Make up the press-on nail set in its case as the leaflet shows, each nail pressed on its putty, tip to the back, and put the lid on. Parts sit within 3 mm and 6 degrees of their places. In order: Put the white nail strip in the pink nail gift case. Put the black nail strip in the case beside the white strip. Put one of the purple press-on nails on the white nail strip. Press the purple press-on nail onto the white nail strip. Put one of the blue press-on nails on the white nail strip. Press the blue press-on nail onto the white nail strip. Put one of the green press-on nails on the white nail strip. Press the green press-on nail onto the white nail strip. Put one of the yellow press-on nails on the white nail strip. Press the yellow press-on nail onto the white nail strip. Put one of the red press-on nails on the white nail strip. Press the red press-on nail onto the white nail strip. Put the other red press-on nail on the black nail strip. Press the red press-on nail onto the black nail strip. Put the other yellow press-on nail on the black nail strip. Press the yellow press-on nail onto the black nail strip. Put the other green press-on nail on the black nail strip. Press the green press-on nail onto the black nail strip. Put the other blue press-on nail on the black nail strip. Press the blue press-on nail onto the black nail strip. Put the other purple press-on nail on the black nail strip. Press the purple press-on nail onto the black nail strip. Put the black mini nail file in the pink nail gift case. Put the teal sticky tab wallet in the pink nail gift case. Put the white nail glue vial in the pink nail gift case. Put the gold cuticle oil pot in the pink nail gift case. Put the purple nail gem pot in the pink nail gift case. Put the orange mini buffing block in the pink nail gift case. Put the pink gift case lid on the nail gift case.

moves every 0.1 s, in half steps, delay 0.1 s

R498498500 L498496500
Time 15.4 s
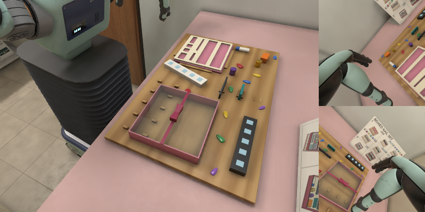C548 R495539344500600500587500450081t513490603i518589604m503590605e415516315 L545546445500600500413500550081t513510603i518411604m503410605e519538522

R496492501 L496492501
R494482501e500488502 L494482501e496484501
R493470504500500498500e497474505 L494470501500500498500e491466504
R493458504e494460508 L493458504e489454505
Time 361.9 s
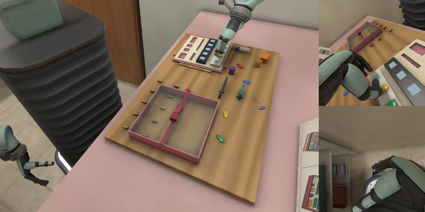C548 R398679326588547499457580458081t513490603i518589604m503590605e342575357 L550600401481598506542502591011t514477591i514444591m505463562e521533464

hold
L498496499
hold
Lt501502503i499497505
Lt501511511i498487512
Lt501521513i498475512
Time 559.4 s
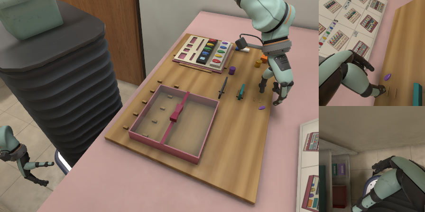C548 R398679326588547499457580458081t513490603i518589604m503590605e342575357 L578603349499600500458500591022t513485604i513437605m505464562e529534426

Lt500496500i500504500
Lt500496500i500504500
Lt500496500i500504500
Lt500496500i500504500
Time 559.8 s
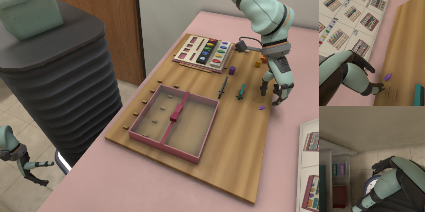C548 R398679326588547499457580458081t513490603i518589604m503590605e342575357 L578604349500600500458500591015t513481604i513442605m505464562e529534426

Lt500496500i500504500
Lt500496500i500504500
Lt499496500i500504500
Lt500496500i501505500
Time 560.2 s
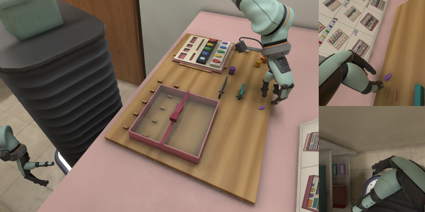C548 R398679326588547499457580458081t513490603i518589604m503590605e342575357 L578604349500600500458500591009t513476604i513447605m505464562e529534426

Lt500496500i501505500
Lt500496500i500504500
Lt500496500
Lt500499500
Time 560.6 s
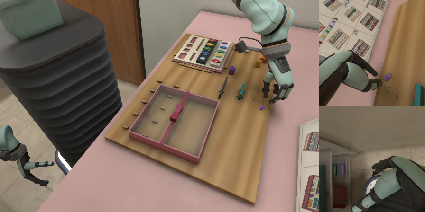C548 R398679326588547499457580458081t513490603i518589604m503590605e342575357 L578604349500600500458500591001t513472604i513452605m505464562e529534426

Lt500494498i501507498m500500499
Lt500499500i500502500m500500501
Lt500494498i501505498m500500499
L493502496502500501500t501490497i502509496m500500497
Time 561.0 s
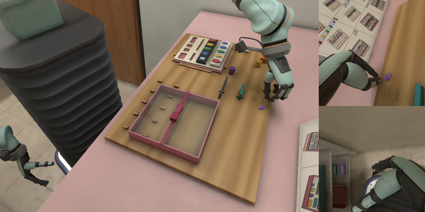C548 R398679326588547499457580458081t513490603i518589604m503590605e342575357 L578604349500600500458500591000t513468604i514456605m505464562e529534426

L488508493504502501500t500501500i500499500m500500501
L488512493502504501500t500501500i500500501m499500500
L490514494502502501500i499500500m500500499
L493514497t500497499i500503499
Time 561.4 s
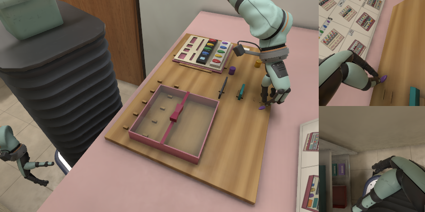C548 R398679326588547499457580458081t513490603i518589604m503590605e342575357 L576607348499600502459497591000t513468603i514456605m505464561e528536424

L496514499t500501501i499497501m500500502
L498510499
L498506500
hold
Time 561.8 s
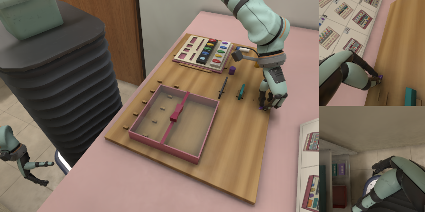C548 R398679326588547499457580458081t513490603i518589604m503590605e342575357 L576610348499600502459497591000t513468604i514454606m505464563e528537422

Li500498500
hold
hold
L494502501500498500500
L490502500500494500500t500501501
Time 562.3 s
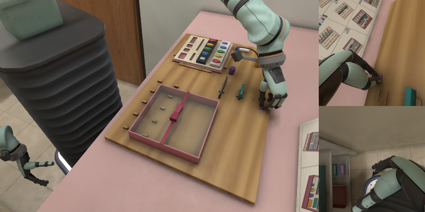C548 R398679326588547499457580458081t513490603i518589604m503590605e342575357 L575610348499600502459497591000t513468604i514453605m505464563e528537422

L485502499500488500500
L483502498500486500500e506486507
L481502498500484500500i500498500e506486507
L479502499500482502500t501502500
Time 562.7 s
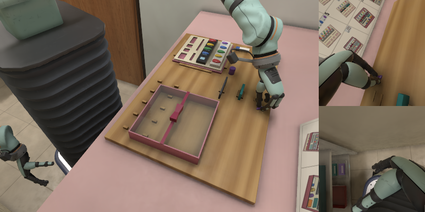C548 R398679326588547499457580458081t513490603i518589604m503590605e342575356 L572610347499600502448498585000t512467605i514452605m505464563e529535424

L477502499500480502500
L477500497500480500500
L477502497502482500500t500499500
L477502499500482500500t500494498i500504499m500500499
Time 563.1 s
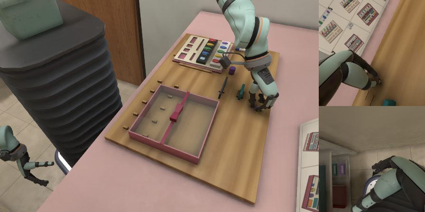C548 R398679326588547499457580458081t513490603i518589604m503590605e342575356 L568610347499600502436497577000t513469605i514452605m505464563e529535426

L475502500500482502500t501489496i501509497m500500497
L477502499500482502500t501488496i502511496
L478500501500484500500t501492497i501508497m500500497
L476500503500484500500i501507497m500500497
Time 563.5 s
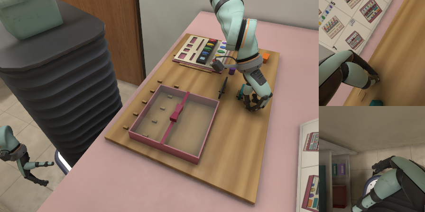C548 R398679326588547499457580458081t513490603i518589604m503590605e342575356 L564610346498600502428497569000t513463603i514455604m505463560e528537427

L476500503502484500500
L476498503502484500500t500505501i500497501m500500502
L477498505500486500500m500499503
L477500505500488500500t500504501
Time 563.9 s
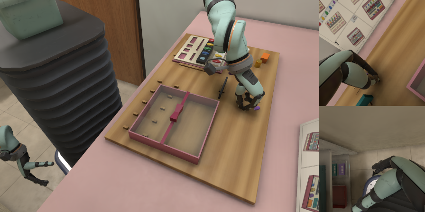C548 R398679326588547499457580458081t513490603i518589604m503590605e342575356 L559610347498600502420497559000t513467604i514453605m505463560e527539429

L477500507500488500500t500502501m500500502
L476500510500488500500i499500501
L478500509500490500500
L479500507500490502500
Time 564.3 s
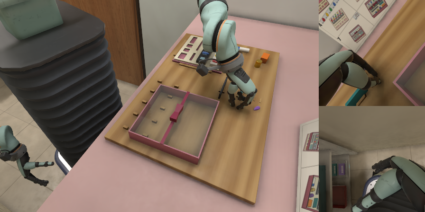C548 R398679326588547499457580458081t513490603i518589604m503590605e342575356 L555610349498600501415498553000t513469604i513451606m505463562e527540431

L483502506500492502500
L487502505i500503499
L491502504502498500500
Li500504499
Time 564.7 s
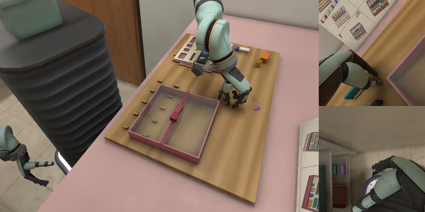C548 R398679326588547499457580458081t513490603i518589604m503590605e342575356 L553610350498600501413498550000t513469605i513452606m505463562e526541431

Li500503499
hold
L499500502t500497500i501505499
L507488503500506502500t500495500i501505500
L519476502500514500500t500496500i500503500
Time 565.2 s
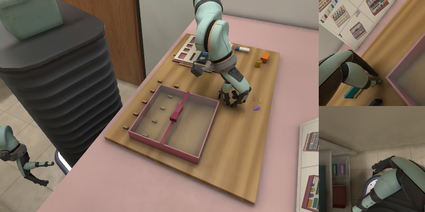C548 R398679326588547499457580458081t513490603i518589604m503590605e342575356 L553609350498600502414497551000t513467605i514456605m505463562e527540432

L533476499498524500500t500495498i500504498e516468507
L539484499498532500500t501493498i501507498m500500497e515468503
L543488500498534499500t501494498i501505498
L543490500498532499500
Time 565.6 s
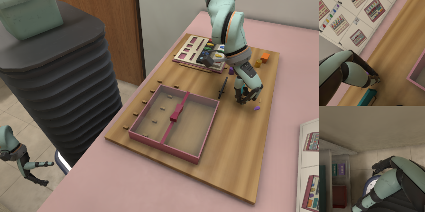C548 R398679326588547499457580458081t513490603i518589604m503590605e342575357 L561606349498600501427498569000t513465605i514456606m505463560e529534432

L539492501498528500500m500500498
L535490500498526500500t500496499i500502499m500500499
L531492501500524498500t500496499i501500500m500500501
L527492500500522498500t500496499i500499500m500500502
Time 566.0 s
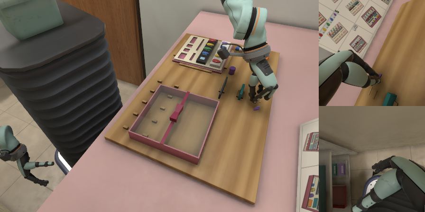C548 R398679326588547499457580458081t513490603i518589604m503590605e342575357 L570605349499600501442499582000t512467605i514458605m505463558e531531430

L523496501500520500500t500497499m500500503
L519494502500516500500
L513494501498512499500t500496499
L508496500498508499500m500500501
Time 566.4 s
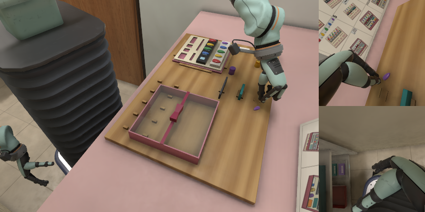C548 R398679326588547499457580458081t513490603i518589604m503590605e342575357 L574604349499600500453500588000t512467605i514458605m505463561e531531428

hold
hold
L498496500t500497499
hold
hold
hold
Lt500496499
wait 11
Lt501496498i501501499
Lm500500499
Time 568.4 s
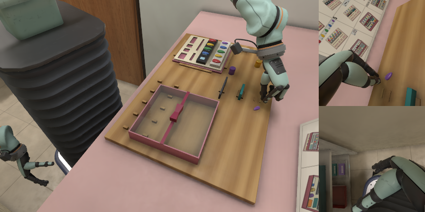C548 R398679326588547499457580458081t513490603i518589604m503590605e342575357 L575604349499600500454500589000t512467605i515459605m505463561e530532427

Li501500500
hold
Lt500495499m500500499
Li500501499m500500499
Lm500500498
Lt500496499i499500500m500500499
Lt500497499i499498500
Li500499500m500500501
Lt501495498i501502499m500501500
L493498497500498500500m500500499
L488502494502496500500t500496499i500499500m500500499
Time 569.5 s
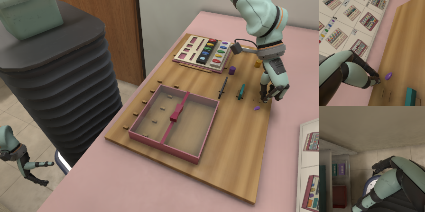C548 R398679326588547499457580458081t513490603i518589604m503590605e342575357 L575605349499600500454500589000t512467605i515459605m505464560e530532427

L488506493501494498500t500497499m500499500
L488506493500494498500m500500501
L488504494500494500500
L489502496500494500500i500499500
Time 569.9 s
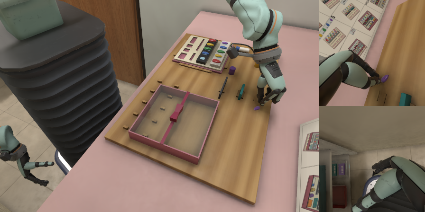C548 R398679326588547499457580458081t513490603i518589604m503590605e342575357 L573607347500600500450500587000t512467605i515459605m505463560e530532426

L493500497
hold
hold
hold
hold
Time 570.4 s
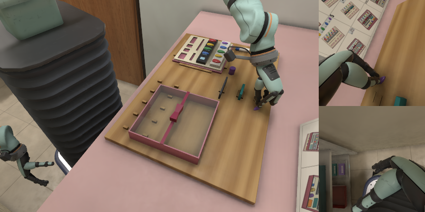C548 R398679326588547499457580458081t513490603i518589604m503590605e342575357 L572607347500600500449500586000t512467604i515458605m505463560e530532426

hold
hold
hold
hold
hold
hold
hold
hold
hold
hold
hold
hold
Li500498500
hold
hold
Li500499500
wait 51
Lt500497499i500498500
Lt500500499i500495501m500500501
Lt500505499i500491501m500500502
Lt500506499i500489501m500500502
Lt500505500i498492500
Lt501502500i499496499m500500501
Lt501500501
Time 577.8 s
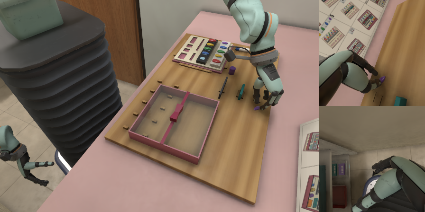C548 R398679326588547499457580458081t513490603i518589604m503590605e342575357 L572607347500600500449500586004t512473604i514449606m505464562e530532426

Lt500499501i499501500
Lt500498501
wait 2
Li500501500
hold
Lt500495500i500506500
Lt501494500i501506500
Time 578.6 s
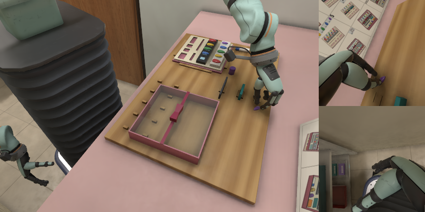C548 R398679326588547499457580458081t513490603i518589604m503590605e342575357 L572607347500600500449500586001t512471605i513451606m505464562e530532426

Lt501494500i501507499
Lt501496499i501506499
Lt501492497i502510497m500500499
Lt500495498i501506498m500500497
Lt500495498
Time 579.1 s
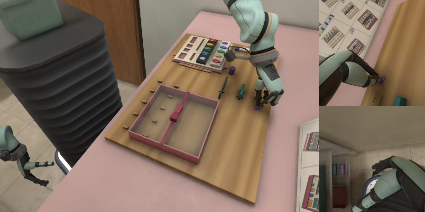C548 R398679326588547499457580458081t513490603i518589604m503590605e342575357 L572607347500600500449500586000t513465605i515457605m505463562e530532426

Lm500500497
Lm500500498
Lm500500498
Li501504498
Lt501496498
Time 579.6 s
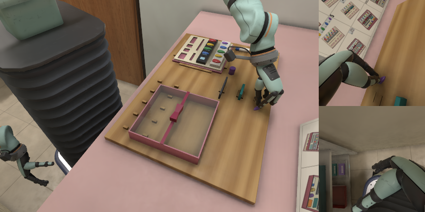C548 R398679326588547499457580458081t513490603i518589604m503590605e342575357 L572607347500600500449500586000t513466604i514457605m505463558e530532426

hold
Lt500496499
Lt500496499i500504499
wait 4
Lt500497499
hold
Li501504499
hold
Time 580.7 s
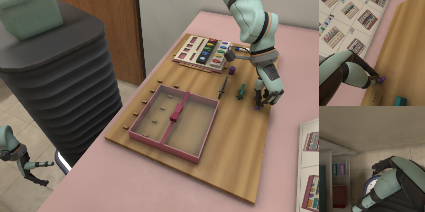C548 R398679326588547499457580458081t513490603i518589604m503590605e342575357 L572607347500600500449500586000t512466604i514457605m505463557e530532426

L498498500500500498500
L496504501498500499500
L496506501498500499500
L498506500
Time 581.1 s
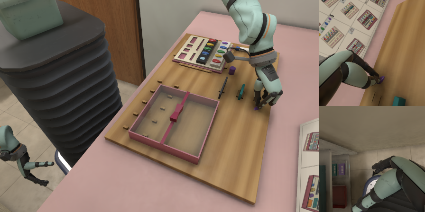C548 R398679326588547499457580458081t513490603i518589604m503590605e342575357 L572608347501600499449501586000t512466604i515457605m505463557e530533426

L498506500i501503499
L498504500
L499502502t501495498i501505498e501498498
Lt501493497i500506497e502496500
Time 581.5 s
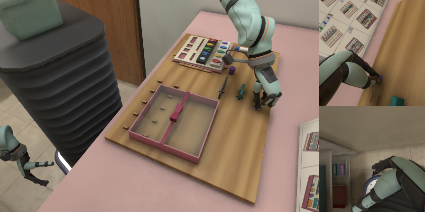C548 R398679326588547499457580458081t513490603i518589604m503590605e342575357 L572610347501600499449501586000t512466604i516458605m505463557e530534426

L499502502
Lt501492498
hold
Li501505498
L498504500t502491498i501506498
Lt501494499i500502499m500500501
L499506502t502490497i501507497
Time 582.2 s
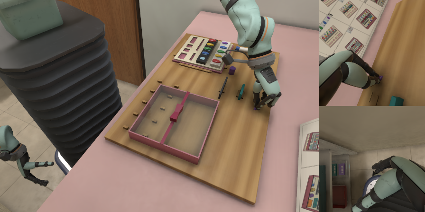C548 R398679326588547499457580458081t513490603i518589604m503590605e342575357 L572610347501600499448501586000t511466605i515459605m505463558e530533426

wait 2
L500504502
L500502502m500500499
hold
Lt502496499i499499500
Lt502490497i500507497
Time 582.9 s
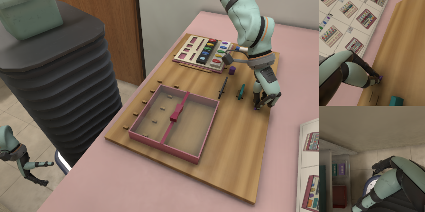C548 R398679326588547499457580458081t513490603i518589604m503590605e342575357 L572610347501600499449501586000t511466605i514459605m505463558e530533426

Lt501496499i499500500m500500501
L498502500m500500503
L496502501500496500500
L494502501500494498500t503488496i502509496m500500501
L490502500500490500500t503485495i502512495m500500498
L484502500500488500500t504485495i503516493
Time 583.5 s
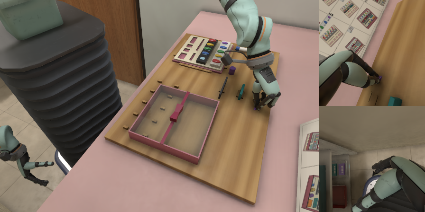C548 R398679326588547499457580458081t513490603i518589604m503590605e342575357 L571610347502600499446502584000t511465604i515458605m505464560e530534427

L482502500500486500500t504485495m500500497
L482502500500484500500t504484494i503518492
L482502500500482500500t505483493i504519491m500500497
L482502500500482500500
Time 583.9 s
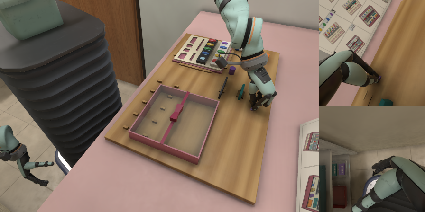C548 R398679326588547499457580458081t513490603i518589604m503590605e342575357 L568610347502600499437502577000t509463604i515459605m505463557e529535428

L480504501500484500500t505487495i502513494m500500498
L480504501500484500500t505492497i502509496m500499499
L480504503500484502500t505493498i501508497m500499501
L480504503500486502500m500500502
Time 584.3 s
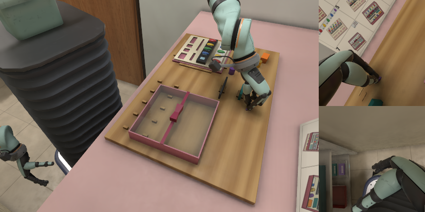C548 R398679326588547499457580458081t513490603i518589604m503590605e342575357 L563610347501600499426502568000t509464604i515458605m505463555e528538430

L480502503500488500500t504492497i501510496e496504501
L482502502500488500500t505490497i502511496
L486502503500490500500i502512495
L489502505500494500500t505488496
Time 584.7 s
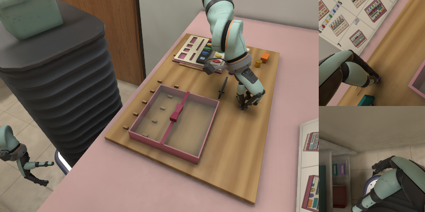C548 R398679326588547499457580458081t513490603i518589604m503590605e342575356 L560610347502600498421502561000t509463604i515458605m505463556e527539430

L493502504t505487496i502514494m500500499
Lt504487495i500514493
Lt505486495i501516493m500499498
Lt506484494
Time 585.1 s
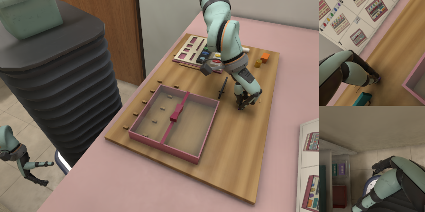C548 R398679326588547499457580458081t513490603i518589604m503590605e342575356 L559610347502600498420502560000t508463604i515459605m505463556e527539430

Lt506484493i503518491m500499498
L499498502t506483493
L499494502i503517492
L500494502
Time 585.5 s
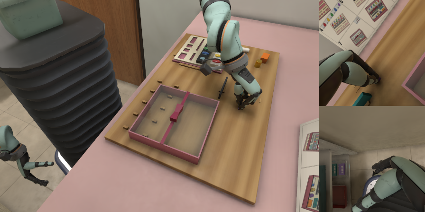C548 R398679326588547499457580458081t513490603i518589604m503590605e342575356 L559609347502600499420502560000t507461603i515463603m505462553e527539431

L500494500t506503501i499494502m500501503
Lt506504502m500501505
Lm500501506
Lt508486495i502510495
